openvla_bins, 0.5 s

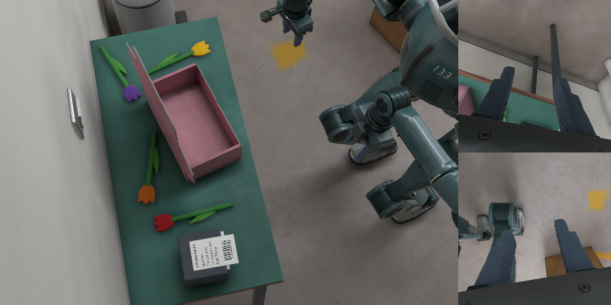R 179 -332 1807, 2 39 92, -52 -78 35, 44. L 318 -15 1592, -23 47 85, 39 85 -37, 44. Base. Camera 1648, -2 -39 -92

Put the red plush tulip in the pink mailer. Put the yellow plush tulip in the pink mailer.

128 128 128 128 128 128 101 128 128 127 128 128 128 101 162 119 126
